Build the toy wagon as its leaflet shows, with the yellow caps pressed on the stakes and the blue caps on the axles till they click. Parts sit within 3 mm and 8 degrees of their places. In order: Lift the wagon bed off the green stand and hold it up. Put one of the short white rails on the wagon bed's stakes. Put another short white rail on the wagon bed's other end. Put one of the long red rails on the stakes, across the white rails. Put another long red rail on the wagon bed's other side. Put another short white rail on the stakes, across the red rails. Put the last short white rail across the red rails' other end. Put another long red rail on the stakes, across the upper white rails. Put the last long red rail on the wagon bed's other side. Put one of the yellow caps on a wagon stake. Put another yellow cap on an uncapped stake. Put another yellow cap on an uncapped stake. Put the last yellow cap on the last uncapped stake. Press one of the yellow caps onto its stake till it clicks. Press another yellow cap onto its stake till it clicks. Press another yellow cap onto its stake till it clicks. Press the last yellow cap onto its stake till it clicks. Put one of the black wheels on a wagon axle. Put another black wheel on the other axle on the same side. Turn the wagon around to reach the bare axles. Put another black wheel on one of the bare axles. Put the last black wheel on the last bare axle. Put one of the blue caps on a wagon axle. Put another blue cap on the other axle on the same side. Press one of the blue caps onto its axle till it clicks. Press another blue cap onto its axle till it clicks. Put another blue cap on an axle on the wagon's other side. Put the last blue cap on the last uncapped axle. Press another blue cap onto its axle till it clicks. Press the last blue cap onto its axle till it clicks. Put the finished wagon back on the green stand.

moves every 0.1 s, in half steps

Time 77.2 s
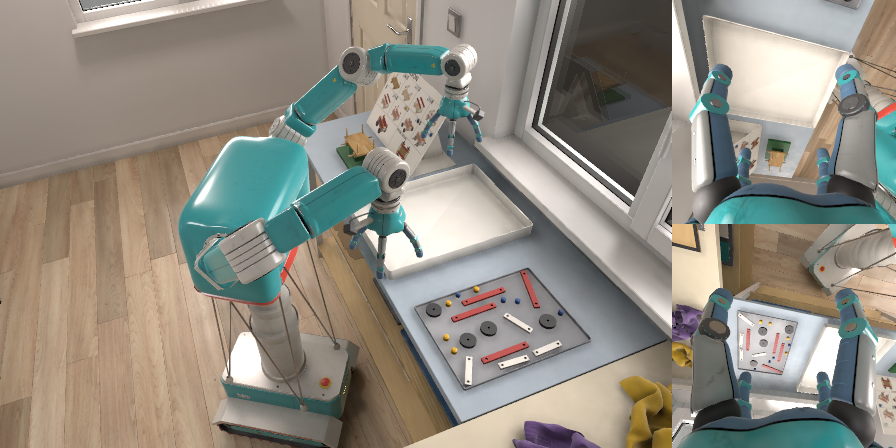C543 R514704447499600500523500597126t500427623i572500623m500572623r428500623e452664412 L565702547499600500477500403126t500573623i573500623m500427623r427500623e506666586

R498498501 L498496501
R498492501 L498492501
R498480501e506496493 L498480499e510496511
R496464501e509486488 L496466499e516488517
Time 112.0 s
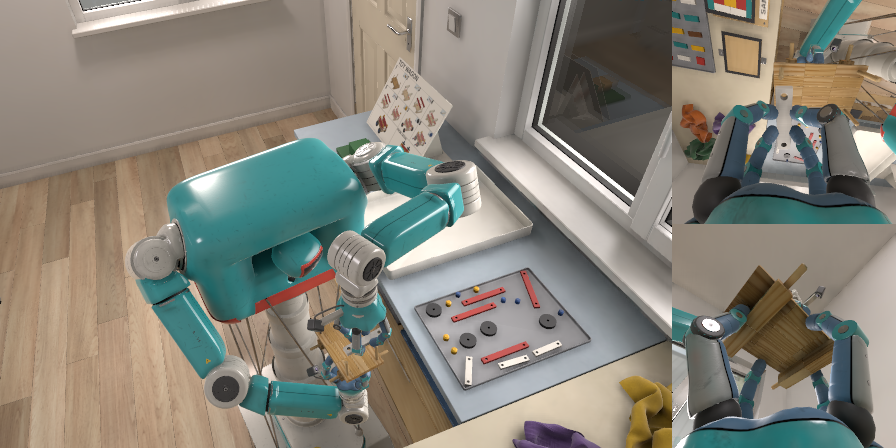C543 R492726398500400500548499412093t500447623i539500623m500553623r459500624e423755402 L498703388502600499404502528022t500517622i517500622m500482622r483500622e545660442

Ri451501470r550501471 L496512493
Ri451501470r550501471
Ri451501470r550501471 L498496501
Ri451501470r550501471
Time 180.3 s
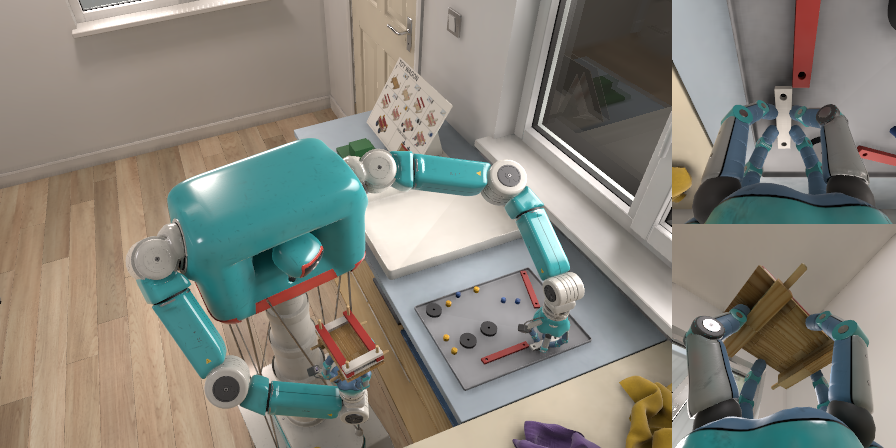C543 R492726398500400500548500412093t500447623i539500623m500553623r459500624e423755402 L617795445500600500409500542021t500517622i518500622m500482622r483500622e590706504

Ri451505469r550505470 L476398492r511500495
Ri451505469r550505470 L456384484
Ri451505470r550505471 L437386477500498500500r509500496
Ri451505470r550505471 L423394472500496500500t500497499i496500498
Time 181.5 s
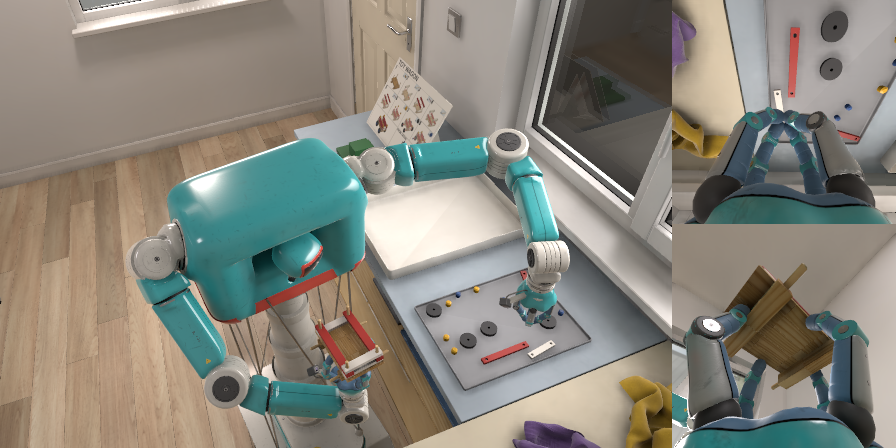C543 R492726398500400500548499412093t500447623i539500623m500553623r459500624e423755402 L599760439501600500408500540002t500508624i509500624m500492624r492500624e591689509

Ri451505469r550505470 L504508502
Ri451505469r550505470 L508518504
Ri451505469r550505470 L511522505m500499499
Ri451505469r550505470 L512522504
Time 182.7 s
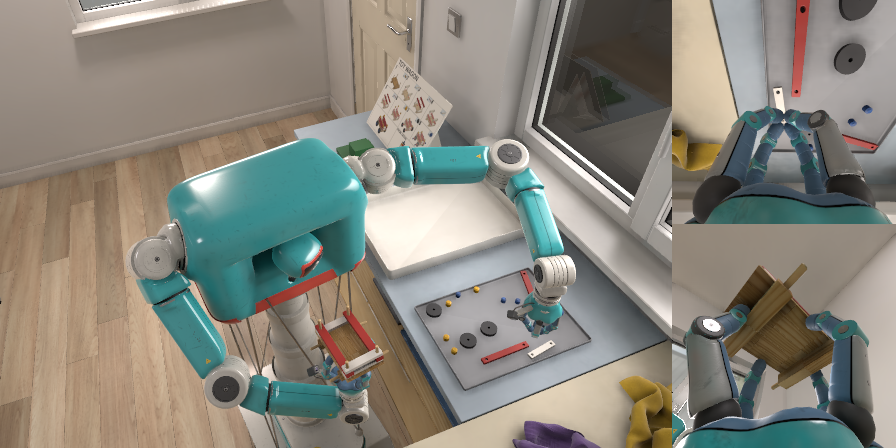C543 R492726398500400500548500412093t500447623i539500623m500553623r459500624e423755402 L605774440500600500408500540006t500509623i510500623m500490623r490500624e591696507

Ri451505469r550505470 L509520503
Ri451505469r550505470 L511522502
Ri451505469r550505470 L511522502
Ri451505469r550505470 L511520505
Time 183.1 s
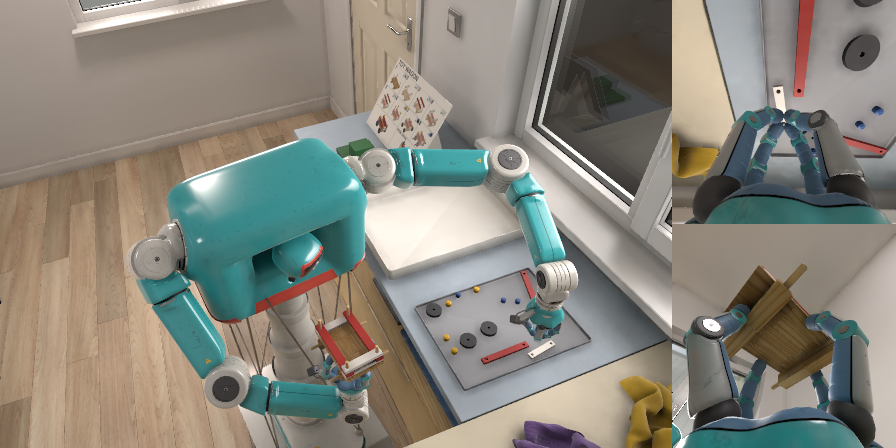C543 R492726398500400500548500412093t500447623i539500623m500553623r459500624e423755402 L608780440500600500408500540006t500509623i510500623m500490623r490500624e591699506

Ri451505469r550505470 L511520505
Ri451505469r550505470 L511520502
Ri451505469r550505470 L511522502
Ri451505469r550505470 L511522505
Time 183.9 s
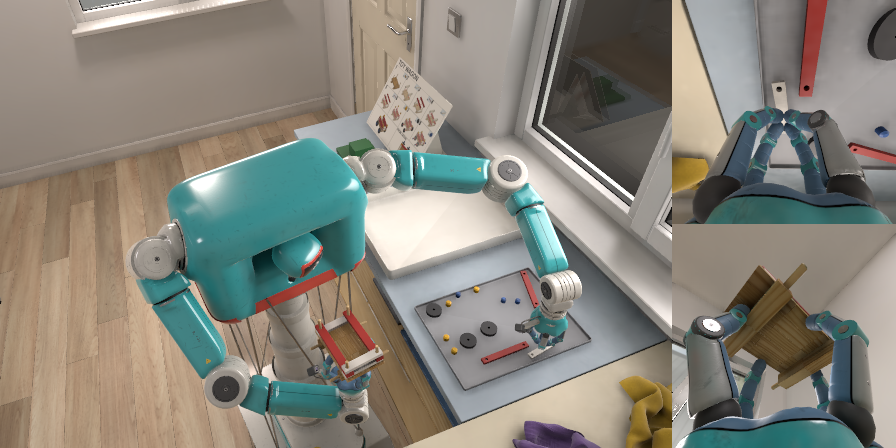C543 R492726398500400500548499412093t500447623i539500623m500553623r459500624e423755402 L613790441500600500408500540006t500509623i510500623m500490623r490500624e590705503

Ri451505469r550505470 L507518503
Ri451505469r550505470 L504512502
Ri451505469r550505470 L501510502
Ri451505469r550505470 L500510500
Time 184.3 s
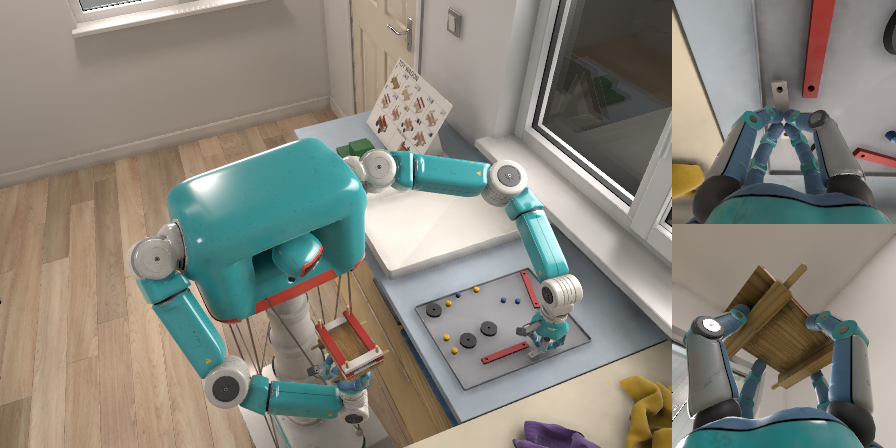C543 R492726398500400500548499412093t500447623i539500623m500553623r459500624e423755402 L614794442500600500408500540006t500509623i510500623m500490623r490500624e590707502

Ri451505469r550505470
Ri451505469r550505470 L498500501
Ri451505469r550505470
Ri451505469r550505470
Ri451505469r550505470
Ri451505469r550505470 L499498503
Ri451505469r550505470 L499500503
Ri451505469r550505470
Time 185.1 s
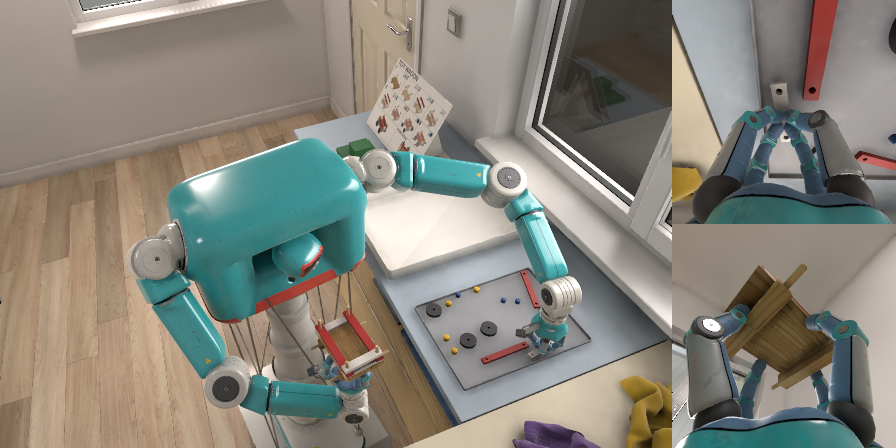C543 R492726398500400500548499412093t500447623i539500623m500553623r459500624e423755402 L614795442500600500408500540006t500509623i510500623m500490623r490500623e590708502

Ri451505469r550505470 L498500501
Ri451505469r550505470 L500500507
Ri451505469r550505470 L499500517
Ri451505469r550505470 L501500523
Ri451505469r550505470 L500500522r499500500
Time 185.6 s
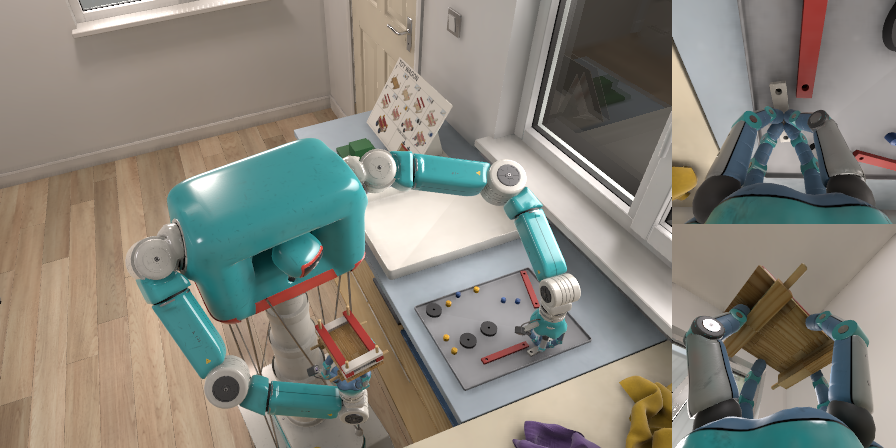C543 R492726398500400500548499412093t500447623i539500623m500553623r459500624e423755402 L614795444501600500408500540006t500509623i510500623m500490623r491500623e590707504

Ri451505469r550505470
Ri451505469r550505470 L499500506
Ri451505469r550505470
Ri451505469r550505470 Lt500501500
Ri451505469r550505470
Ri451505469r550505470 Lt500503500i503500500m500497500r497500500
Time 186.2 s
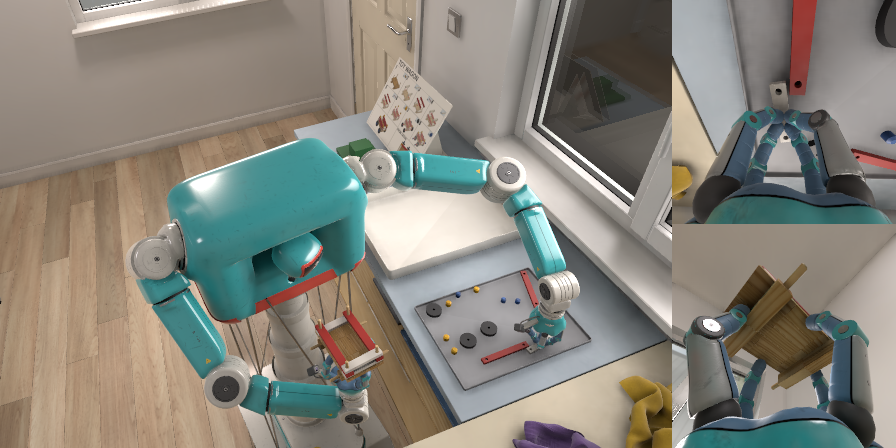C543 R492726398500400500548499412093t500447623i539500623m500553623r459500624e423755402 L614795446500600500408500540006t500510623i509500623m500490623r490500623e590707505

Ri451505469r550505470 L501484502501498502500t500512500i513500500m500489500r488500500
Ri451505469r550505470 L502466503501492502500t500519500i522500499m500483500r481500500
Ri451505469r550505470 L504462502498488501500t500515500i517500500r485500500
Ri451505469r550505470 L502470503498484501500t500507500i509500500r491500500
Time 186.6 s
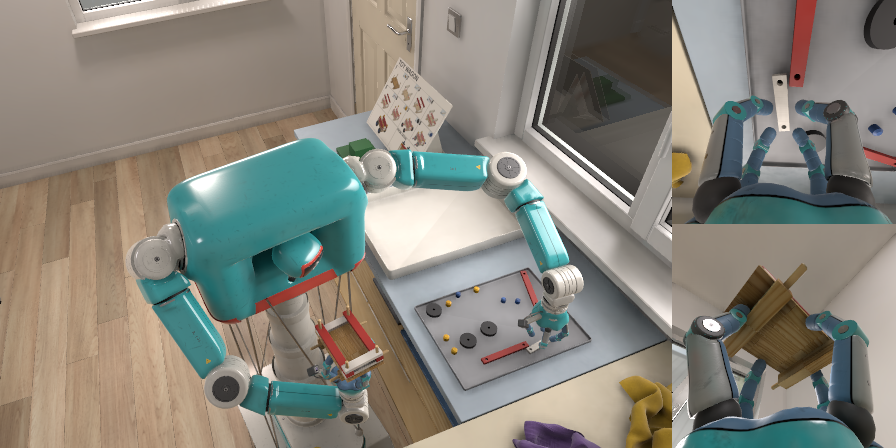C543 R492725398500400500548499412093t500447623i539500623m500553623r459500624e423755402 L615790446499600500406499534037t500527623i527500623m500476623r475500623e590704507

Ri451505469r550505470 L501484502500488500500
Ri451505469r550505470 L500492500
Ri451505469r550505470 Li499500500
Ri451505469r550505470
Ri451505469r550505470
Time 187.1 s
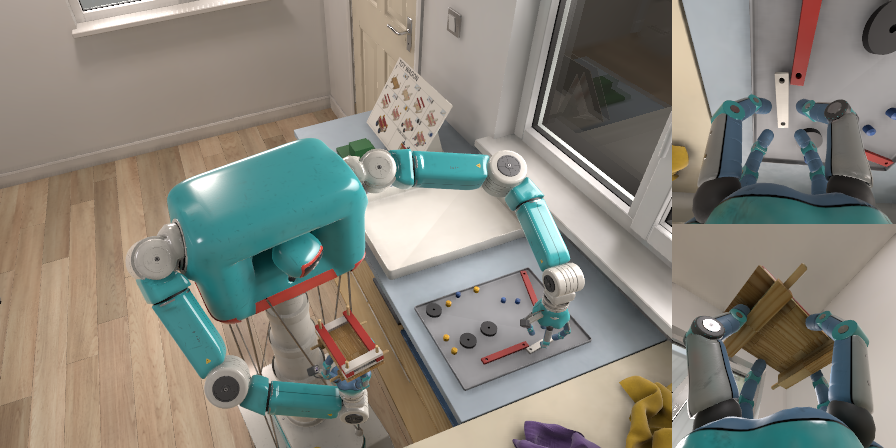C543 R492726398500400500548499412093t500447623i539500623m500553623r459500624e423755402 L615788446499600500405499530040t500527623i527500623m500473623r473500623e591703507

Ri451505469r550505470
Ri451505469r550505470 L500504500
Ri451505469r550505470 L500520500500498500500
Ri451505469r550505470 L500532500500496500500
Ri451505469r550505470 L500530500
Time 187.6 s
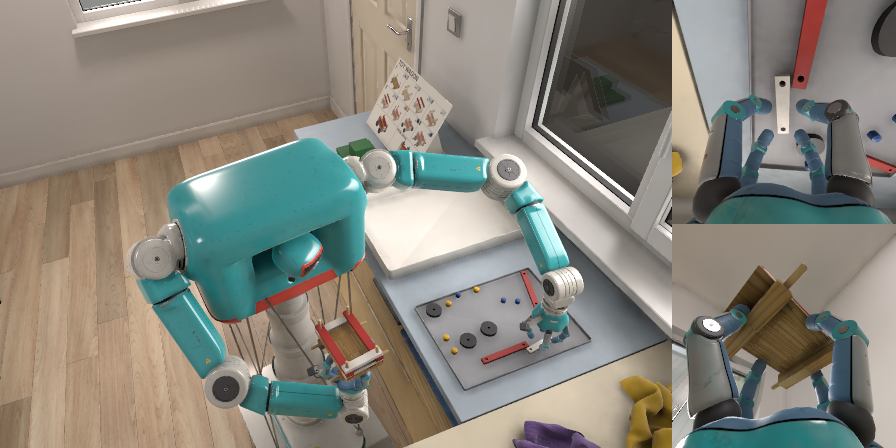C543 R492726398500400500548499412093t500447623i539500623m500553623r459500624e423755402 L615793446499600500404499529040t500527623i527500623m500473623r473500623e590706505

Ri451505469r550505470 L500522500
Ri451505469r550505470 L500518500
Ri451505469r550505470 L500514500
Ri451505469r550505470 L498506501
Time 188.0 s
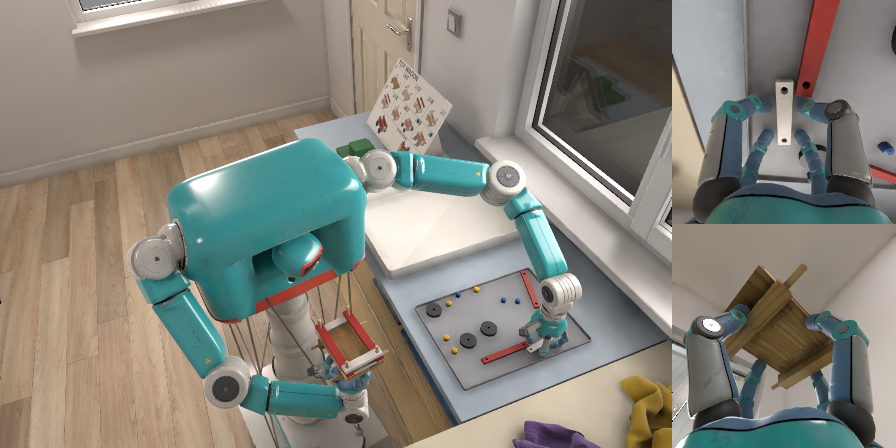C543 R492726398500400500548499412093t500447623i539500623m500553623r459500624e423755402 L615797446499600500404499529040t500527623i526500623m500473623r473500623e590709504

Ri451505469r550505470
Ri451505469r550505470 L498502501
Ri451505469r550505470 Li500500501
Ri451505469r550505470 Lt500496500i496500500m500504500r504500500
Ri451505469r550505470
Ri451505469r550505470 Lt500496500i496500500m500504500r504500500
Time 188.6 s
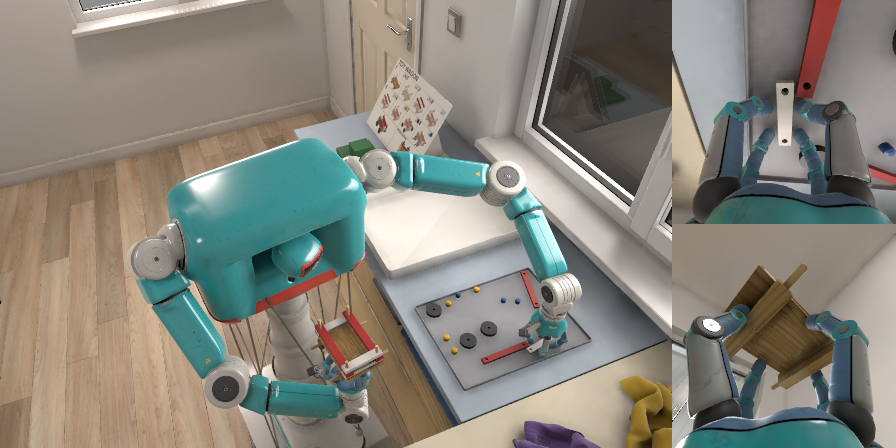C543 R492726398500400500548499412093t500447623i539500623m500553623r459500624e423755402 L615797445499600500404500529034t500523623i524500623m500476623r476500623e590709504

Ri451505469r550505470 Lt500496500i496500500m500504500r504500500
Ri451505469r550505470 Lt500496500i496500500m500504500r504500500
Ri451505469r550505470 Lt500496500i496500500m500504500r504500500
Ri451505469r550505470 Lt500496500i496500500m500504500r504500500
Ri451505469r550505470 Lt500498500i498500500m500504500r504500500
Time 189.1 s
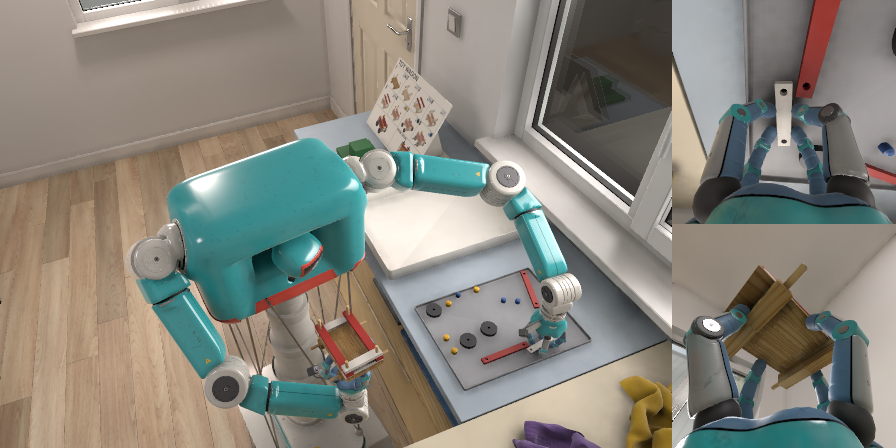C543 R492725398500400500548499412093t500447623i539500623m500553623r459500624e423755402 L615797446499600500404499529026t500519623i520500623m500480623r480500623e590709504

Ri451505469r550505470 Lt500499500i500500501m500500501r501500500
Ri451505469r550505470 Lt500497498i495500498m500505498r505500498
Ri451505469r550505470 Lt500493497i490500496m500510496r510500496
Ri451505469r550505470 Lt500491496i487500494m500513494r513500494
Ri451505469r550505470 L499492503
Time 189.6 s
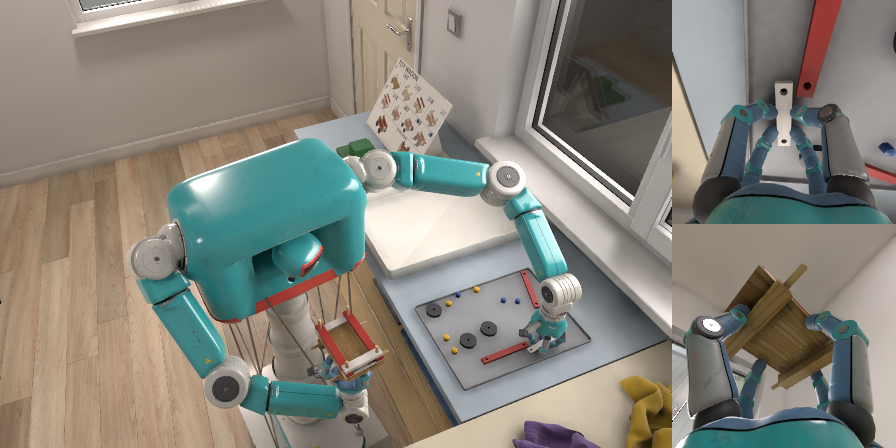C543 R492726398500400500548499412093t500447623i539500623m500553623r459500624e423755402 L615797445500600500404500529022t500517622i518500622m500482622r482500622e590709504

Ri451505469r550505470 L497464502500500500500r511500495
Ri451505469r550505470 L492430498
Ri451505469r550505470 L477400491
Ri451505469r550505470 L458386484
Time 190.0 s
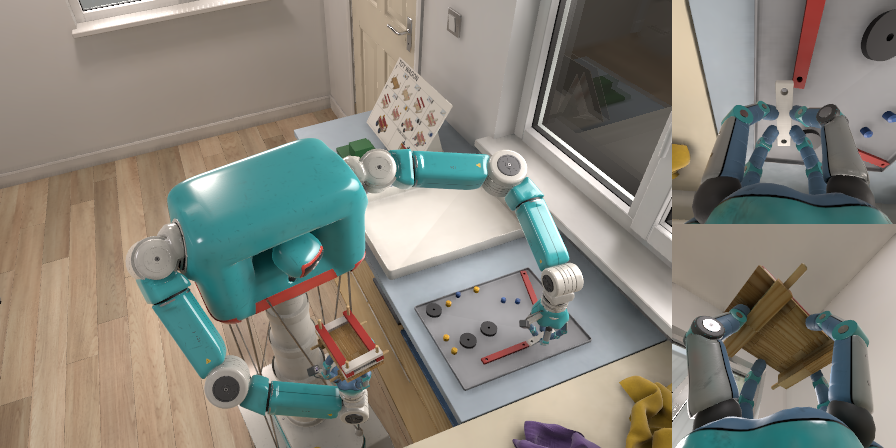C543 R492726398500400500548499412093t500447623i539500623m500553623r459500624e423755402 L613784445500600500404500529021t500517622i517500622m500483622r482500622e591701508

Ri451505469r550505470 L440386478
Ri451505469r550505470 L425392473
Ri451505469r550505470 L421398471
Ri451505469r550505470 L418400471
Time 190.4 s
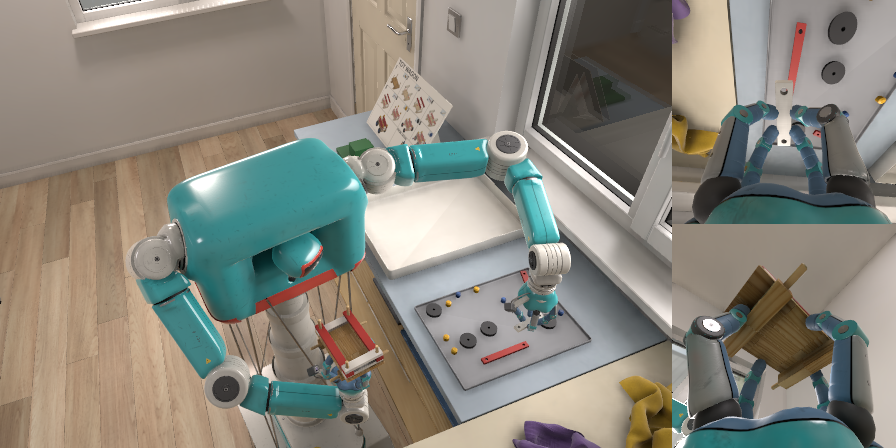C543 R492726398500400500548499412093t500447623i539500623m500553623r459500624e423755402 L598761439500600500404500529022t500517622i517500622m500483622r482500622e591691510

Ri451505469r550505470 L416402467498500501500
Ri451505469r550505470 L414402468e497466473
Ri451505469r550505470 L411406468e495464460
Ri451505469r550505470 L410408466e494470451
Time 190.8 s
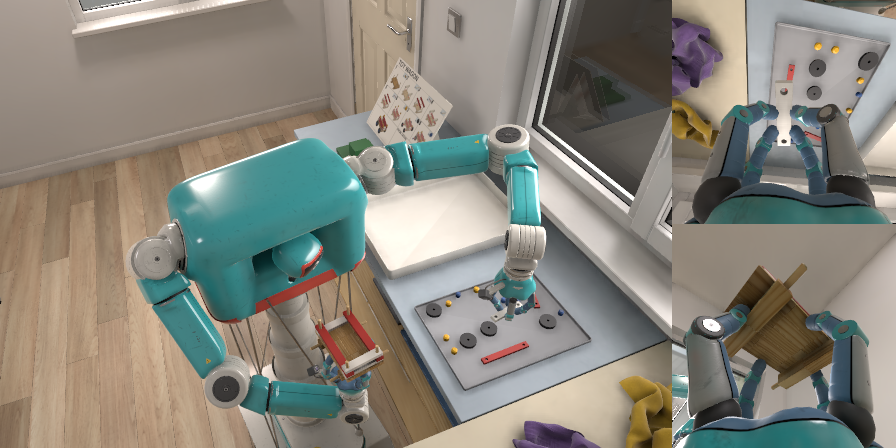C543 R492725398500400500548499412093t500447623i539500623m500553623r459500624e423755402 L579740432500600499404500529022t500517622i517500622m500483622r482500622e590683504

Ri451505469r550505470 L407410466
Ri451505469r550505470 L405412465
Ri451505469r550505470 L404416463
Ri451505469r550505470 L401418463
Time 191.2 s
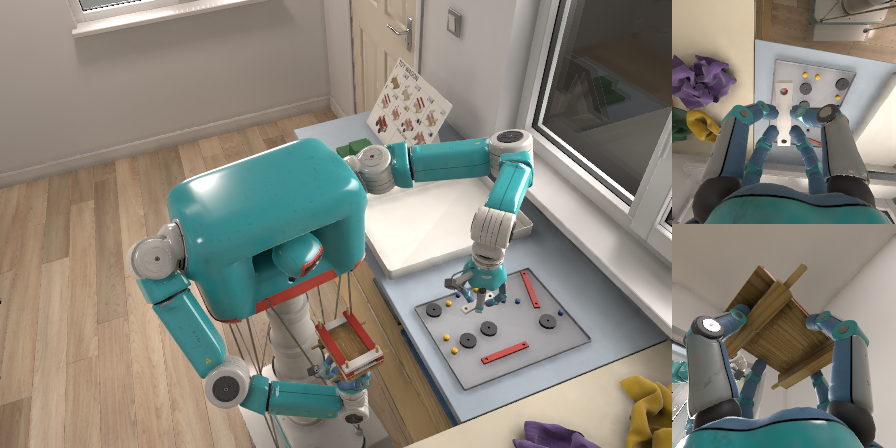C543 R492726398500400500548499412093t500447623i539500623m500553623r459500624e423755402 L559722424500600500404500529022t500517622i517500622m500483622r482500622e588678491

Ri451505469r550505470 L398422462
Ri451505469r550505470 L395428462
Ri451505469r550505470 L392434461
Ri451505469r550505470 L386440466497500499500e444456420
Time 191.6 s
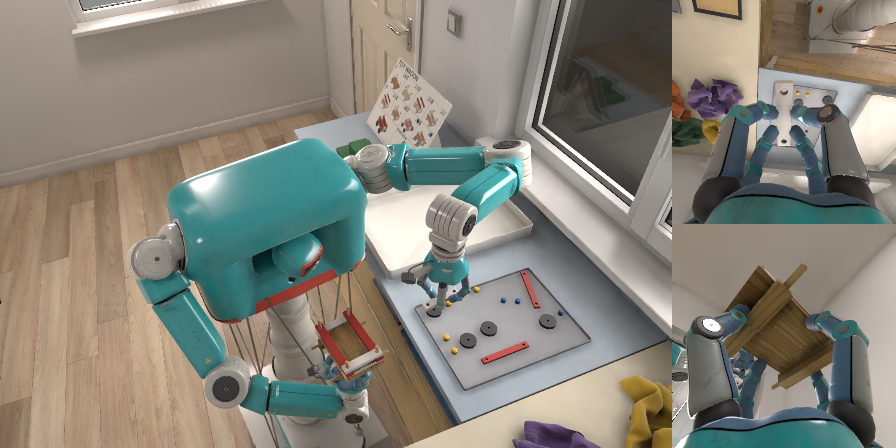C543 R492726398500400500548500412093t500447623i539500623m500553623r459500624e423755402 L537707416500600500404500529022t500517622i517500622m500483622r482500622e579671472

Ri451505469r550505470 L380452474
Ri451505469r550505470 L375468485i490501496r511501495
Ri451505469r550505470 L370484493
Ri451505469r550505470 L371492497
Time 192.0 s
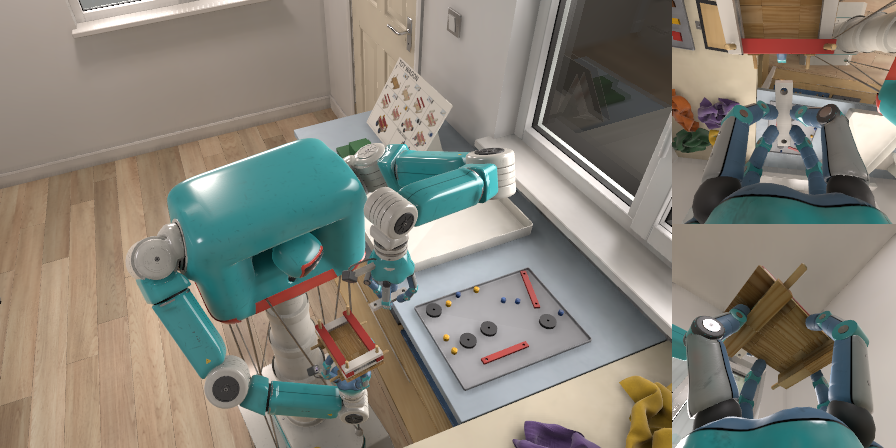C543 R492726398500400500548499412093t500447623i539500623m500553623r459500624e423756402 L510700412501600499404501529021t500517622i517500622m500483622r482500622e565663456

Ri451505469r550505470 L372498499
Ri451505469r550505470 L389506502
Ri451505469r550505470 L426522504e454494471
Ri451505469r550505470 L465530502
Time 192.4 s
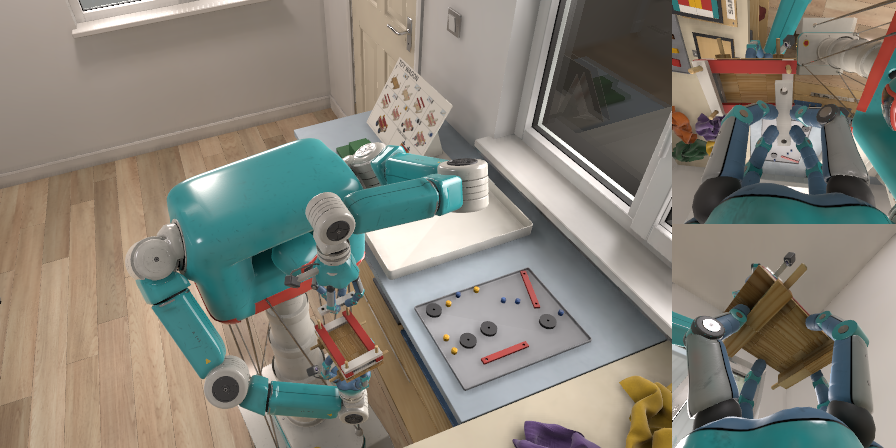C543 R492726398499400500548499412093t500447623i539500623m500553623r459500624e423756402 L487702412501600499404501529022t500517622i517500622m500483622r482500622e550660445

Ri451505469r550505470 L489518502
Ri451505469r550505470 L497504502
Ri451505469r550505470
Ri451505469r550505470
Ri451505469r550505470
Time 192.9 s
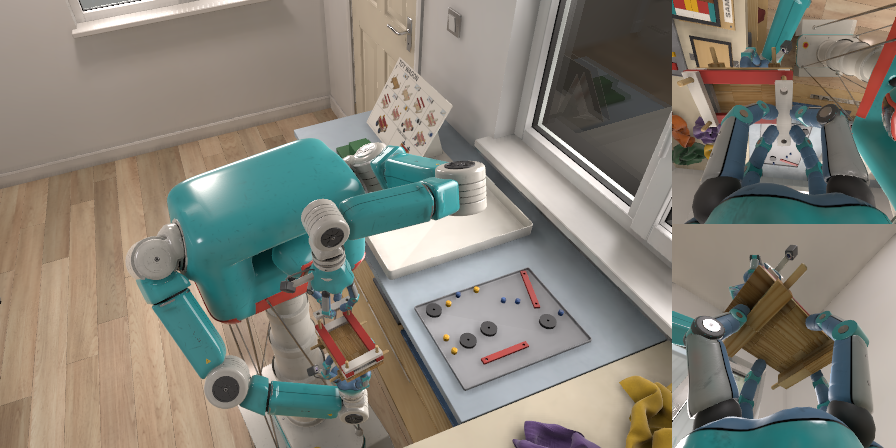C543 R492726398500400500548499412093t500447623i539500623m500553623r459500624e423756402 L486705412501600499404501529021t500517622i517500622m500483622r482500622e550661445

Ri451505469r550505470
Ri451505469r550505470 L498500501
Ri451505469r550505470 L500502500
Ri451505469r550505470 L501506502
Ri451505469r550505470 L499510503
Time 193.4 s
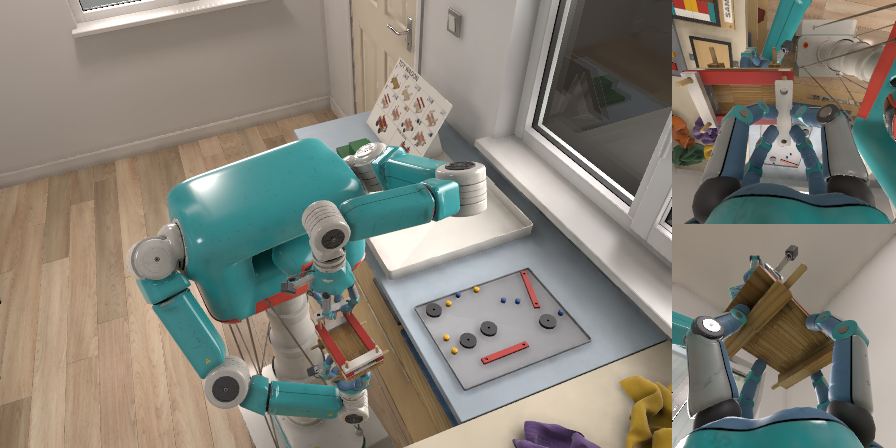C543 R492726398500400500548499412093t500447623i539500623m500553623r459500624e423756402 L486706412501600499404501529021t500517622i517500622m500483622r482500622e550661444

Ri451505469r550505470 L498512501i490501495r511501495
Ri451505469r550505470 L498514501i490501495r511501495
Ri451505469r550505470 L499510503i490501495r511501495
Ri451505469r550505470 Li490501496r511501495
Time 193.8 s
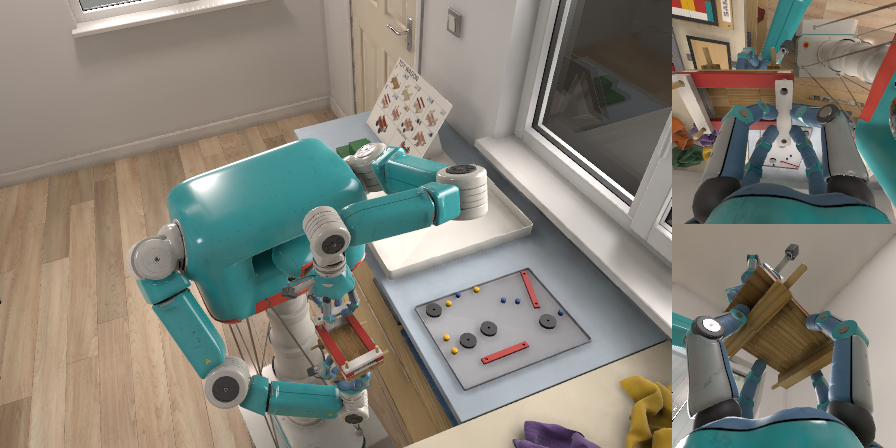C543 R492726398500400500548499412093t500447623i539500623m500553623r459500624e423756402 L486709412501600499404501529021t500517622i517500622m500483622r482500622e550663444

Ri451505469r550505470 Li490501496r511501495
Ri451505469r550505470 Li490501496r511501495
Ri451505469r550505470 Li490501496r511501495
Ri451505469r550505470 Li490501495r511501495
Ri451505469r550505470 Li490501495r511501495
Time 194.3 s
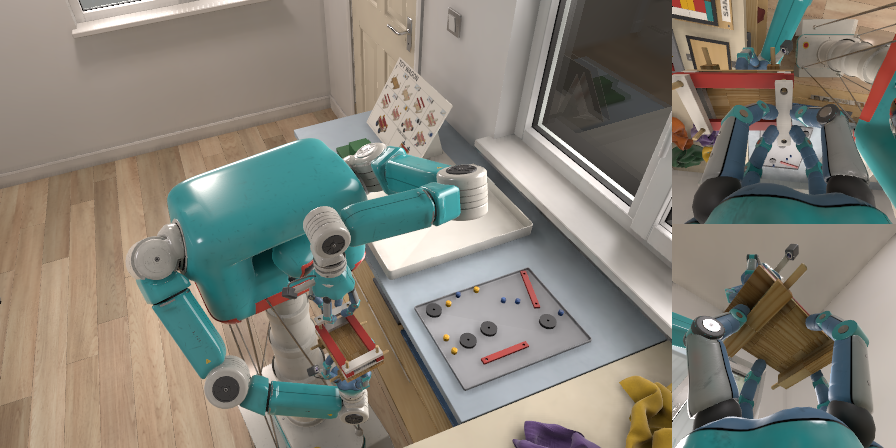C543 R492726398500400500548499412093t500447623i539500623m500553623r459500624e423756402 L486709412501600499404501529021t500517622i517500622m500483622r482500622e550663444

Ri451505469r550505470 Li490502495r511502495
Ri451505469r550505470 Li490502496r511502495
Ri451505469r550505470 Li490502496r511502495
Ri451505469r550505470 Li490502496r511502495
Ri451505469r550505470 Li490502496r511502495
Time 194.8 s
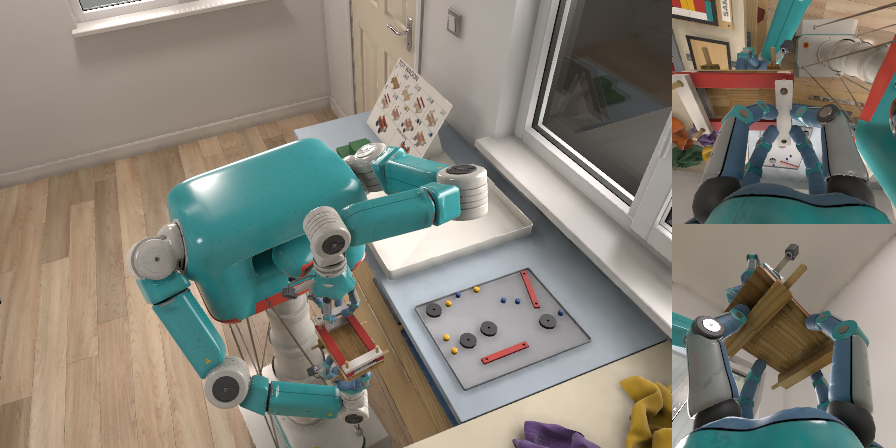C543 R492726398500400500548499412093t500447623i539500623m500553623r459500624e423756402 L486709412501600499404501529021t500517622i518500622m500483622r482500622e550663444

Ri451505469r550505470 L499502503i490502495r511502495
Ri451505469r550505470 L499510503i490502495r511502495
Ri451505469r550505470 L498518501i490502495r511502495
Ri451505469r550505470 L498522501i490502496r511502495
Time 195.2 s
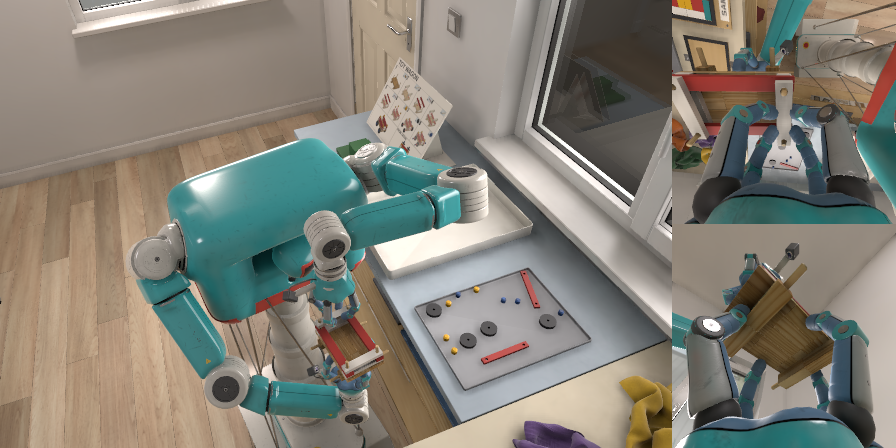C543 R492726398500400500548499412093t500447623i539500623m500553623r459500624e423756402 L486712412501600499404501529021t500517622i517500622m500483622r482500622e551664444

Ri451505469r550505470 L499518503i490502496r511502495
Ri451505469r550505470 Li490502496r511502495
Ri451505469r550505470 Li490502496r510502495
Ri451505469r550505470 Li490502496r510502495
Ri451505469r550505470 Li490502495r510502495
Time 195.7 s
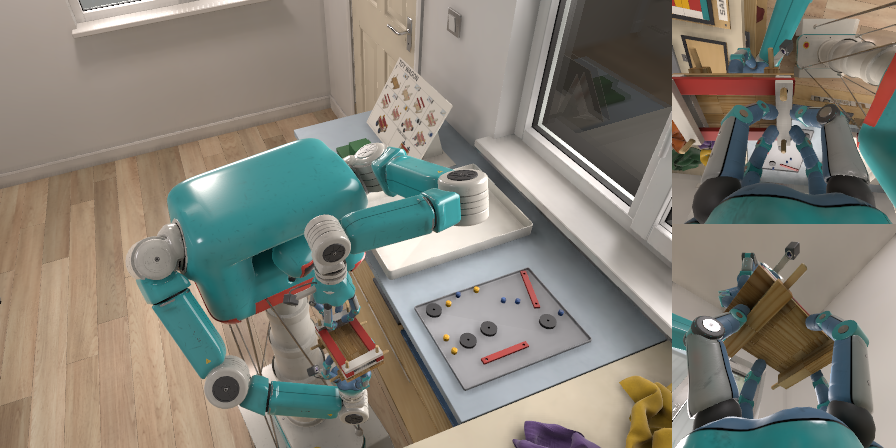C543 R492726398500400501548499412093t500447623i539500623m500553623r459500624e423756402 L486714412501600499404501529022t500517622i518500622m500483622r483500622e551666443

Ri451505469r550505470 L500498500t500495498i494501497m500507497r506501497
Ri451505469r550505470 L500500500t500499500i499500500m500501500r501500500
Ri451505469r550505470 Lt500501500i501500500m500499500r499500500
Ri451505469m500446479r550505470 L499498503t500503500i503500500m500497500r498500500
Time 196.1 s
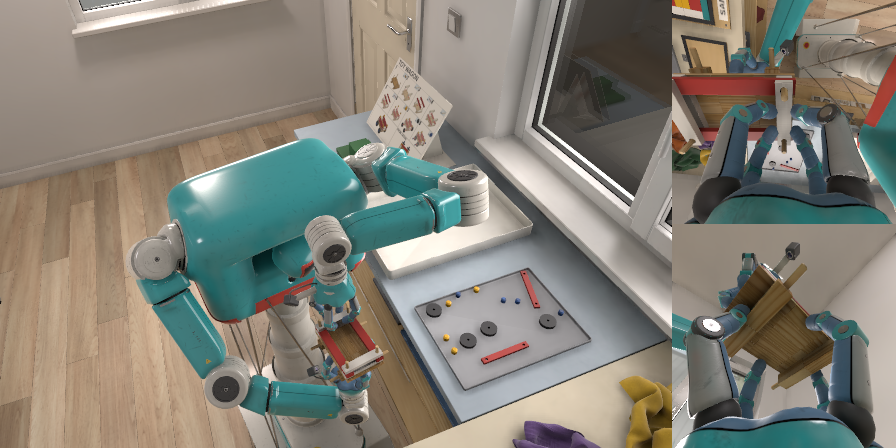C543 R492726398500400501548499412093t500447623i539500623m500553623r459500624e423756402 L486714412501600499404501529024t500519623i519500623m500481623r481500623e551666443

Ri451505469r550505470 L499486503t500504500i504500500m500496500r497500500
Ri451505469r550505470 L499460503t500506500i506500500m500494500r494500500
Ri451505469m500445478r550505470 L511440502t500506500i506500500m500493500r493500500
Ri451505469r550505470 L544434504500502500500m500495500r495500500
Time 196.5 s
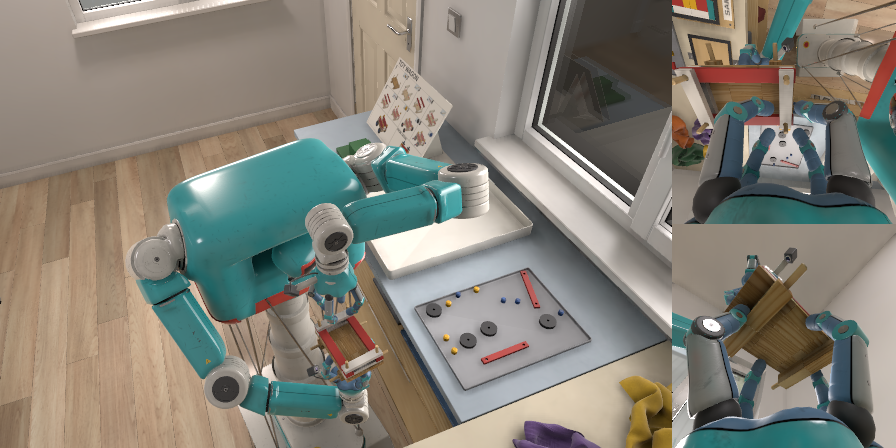C543 R492725398500400500548499412093t500447623i539500623m500553623r459500624e423756402 L488705412501600499404501529037t500525623i525500622m500475623r475500623e551663445

Ri451505469m500446479r550505470 L580446505
Ri451505469r550505470 L610470503500504500500
Ri451505469r550505470 L624492506
Ri451505469m500445479r550505470 L626504510502504499500
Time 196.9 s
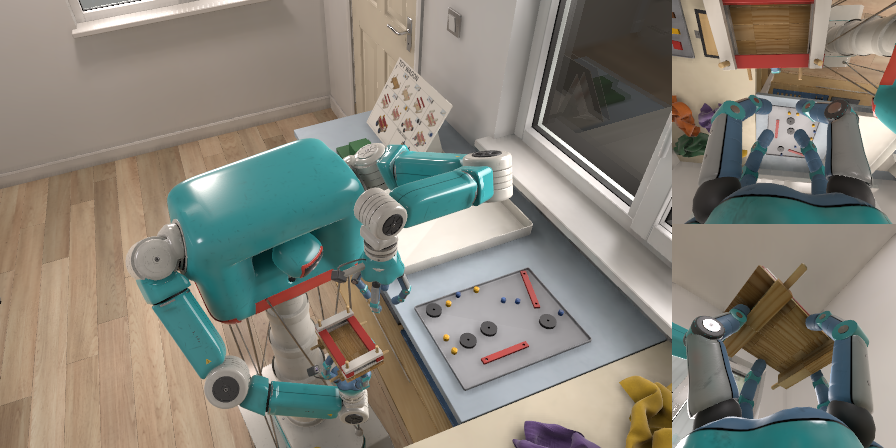C543 R492726398500400500548500412093t500447623i539500623m500553623r459500624e423756402 L512700412500600499405500531040t500527623i526500622m500473623r474500623e565663456

Ri451505469r550505470 L624516516
Ri451505469r550505470 L615534525499504498500e564530575
Ri451505469m500446479r550505470 L609552533499504498500e560536580
Ri451505469r550505470 L600566539502504499500e553540580
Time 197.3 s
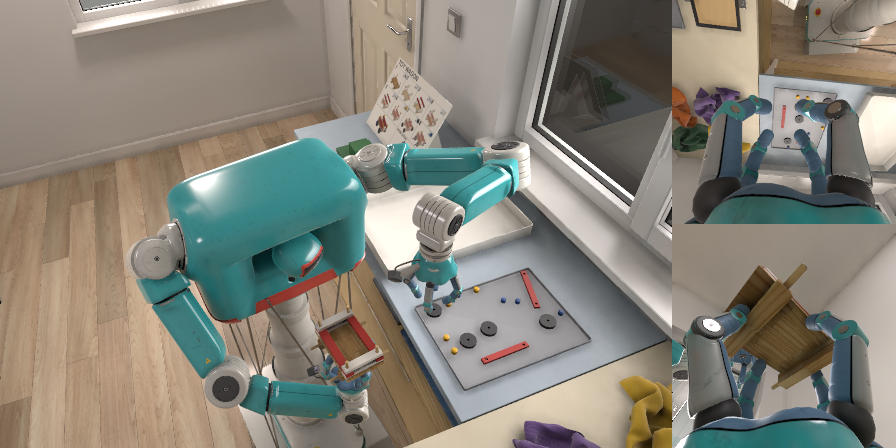C543 R492726398500400500548499412093t500447623i539500623m500553623r459500624e423755402 L537710418500600499406501534040t500527623i526500622m500473623r474500623e579671472

Ri451505469r550505470 L591576540502504499500
Ri451505469m500445479r550505470 L585582537500504500500
Ri451505469r550505470 L583586538500504500500
Ri451505469r550505470 L580590538
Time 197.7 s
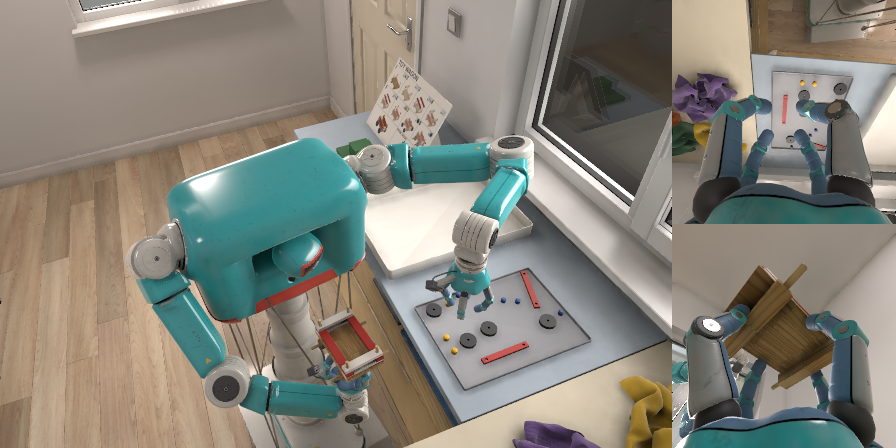C543 R492726398500400500548499412093t500447623i539500623m500553623r459500624e423755402 L556728426500600499407500537040t500527623i526500622m500473623r474500623e588680489

Ri451505469m500446479r550505470 L578594534500502500500
Ri451505469r550505470 L574596532500504500500
Ri451505469r550505470 L573596533502504499500
Ri451505469m500445479r550505470 L572598532
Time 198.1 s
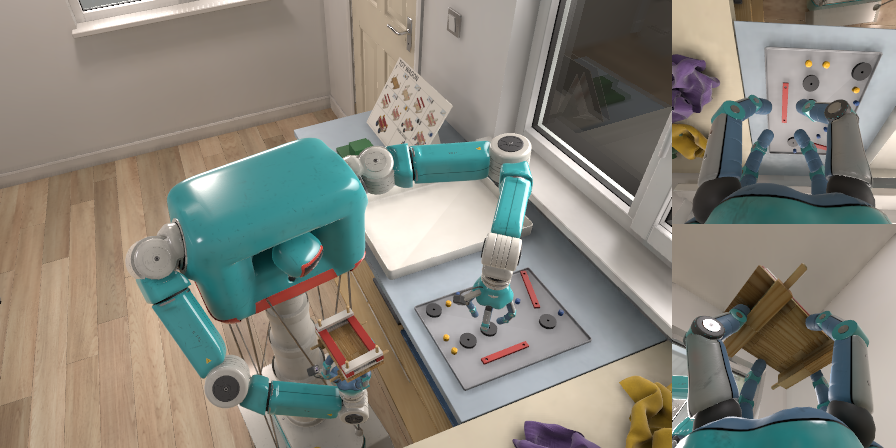C543 R492726398500400500548499412093t500447623i539500623m500553623r459500624e423755402 L572750433500600500408500539040t500527623i526500622m500473623r474500623e590688502

Ri451505469r550505470 L568600529500502500500e503528534
Ri451505469r550505470 L566602531500504500500e502528525
Ri451505469m500446479r550505470 L562604528
Ri451505469r550505470 L552606523499502498500
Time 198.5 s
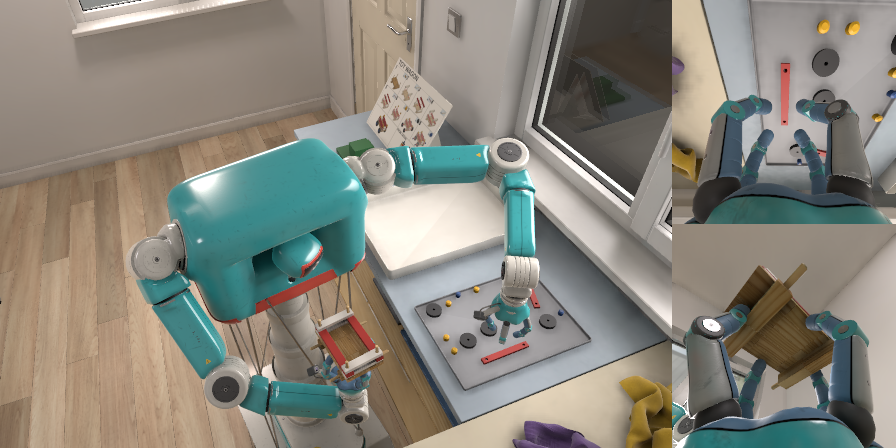C543 R492726398500400500548499412093t500447623i539500623m500553623r459500624e423756402 L586773438499600500409499541040t500527623i526500622m500473623r474500623e591695507

Ri451505469r550505470 L537598519
Ri451505469m500445479r550505470 L519578511
Ri451505469r550505470 L506550506
Ri451505469r550505470 L500522500
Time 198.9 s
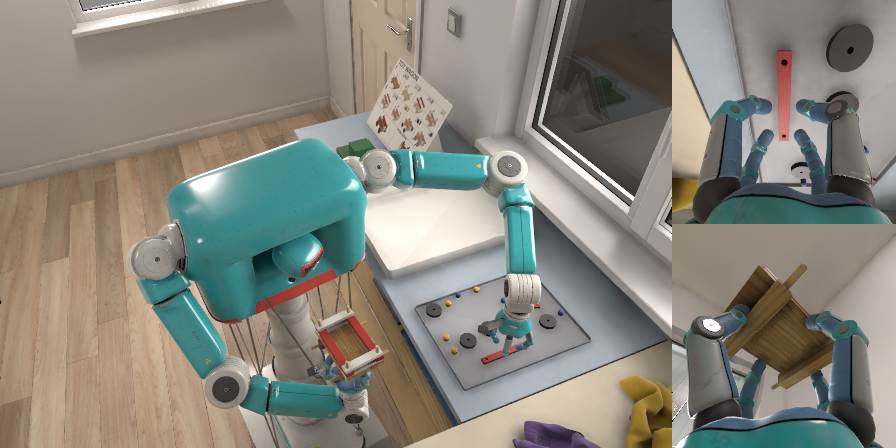C543 R492726398500400500548499412093t500447623i539500623m500553623r459500624e423756402 L590789440500600500409500541040t500527623i526500622m500473623r474500623e591703506

Ri451505469m500446479r550505470
Ri451505469r550505470 L498496501
Ri451505469r550505470 L498496501500502500500
Ri451505469m500445479r550506470
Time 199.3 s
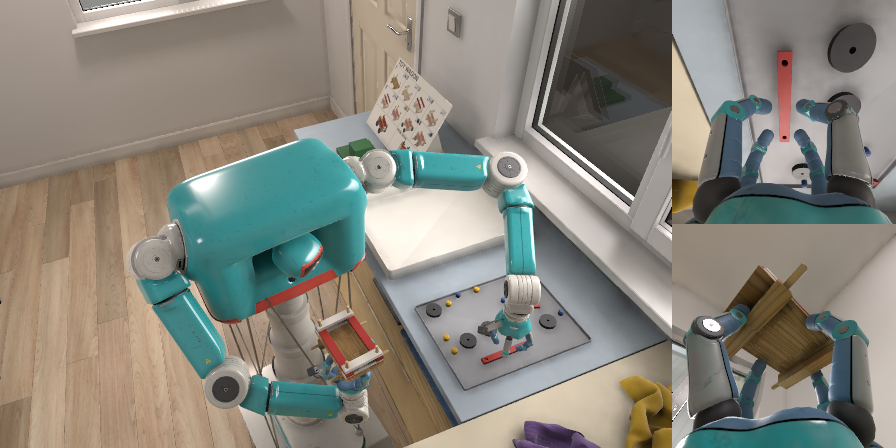C543 R492726398500400500548499412093t500447623i539500623m500553623r459500624e423756402 L590789440500600500409500542040t500527623i526500622m500473623r474500623e591703506

Ri451505469r550506470 L498496501500500500500
Rt500539492i451505469r550506470 L498502501
Ri451505469m500446479r550506470 L499518503
Ri451505469r550506470 L499530503
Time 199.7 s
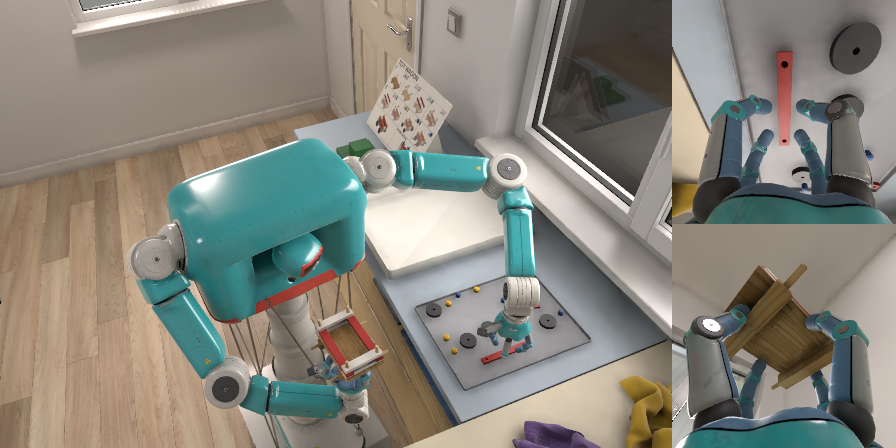C543 R492726398500400500548499412093t500447623i539500623m500553623r459500624e423756402 L590792440500600500409500542040t500527623i526500622m500473623r474500623e590705505

Ri451505469r550506470 L499528503
Ri451505469m500445479r550506470 L501522502
Ri451505469r550506470 L498518501
Ri451505469r550506470 L498516501
